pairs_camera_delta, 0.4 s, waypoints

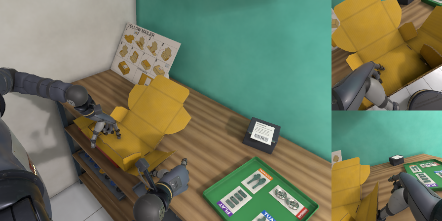R 11 184 739, -22 -2 98, 93 -31 20, 73, tips 18 -14 123, 15 105 124, 6 44 75, -10 41 67, -22 39 59. L -235 120 889, -8 95 30, -68 17 -72, 70, tips 17 9 122, 15 -109 122, 6 -44 74, -10 -40 66, -21 -39 60. Base. Camera 1501, 6 -79 -61

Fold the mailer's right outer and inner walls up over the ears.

R: position x=-10 y=-26 z=+24 rotation rx=+3.0 ry=-16.2 rz=+5.2 grip=-1 thumb thumb_x=+0 thumb_y=+2 thumb_z=+1 index index_x=+1 index_y=+0 index_z=+0 middle middle_x=+0 middle_y=+0 middle_z=+0 ring ring_x=+0 ring_y=+0 ring_z=+0 little little_x=+0 little_y=+0 little_z=+0 | L: position x=-5 y=+9 z=+5 rotation rx=-3.1 ry=-2.0 rz=+2.3 grip=-15 thumb thumb_x=+0 thumb_y=-1 thumb_z=+0 index index_x=-1 index_y=+18 index_z=+5 middle middle_x=+0 middle_y=+0 middle_z=+0 ring ring_x=+0 ring_y=+0 ring_z=-1 little little_x=+0 little_y=+0 little_z=-1 | base forward=+0 left=+0 turn_left=-0.1
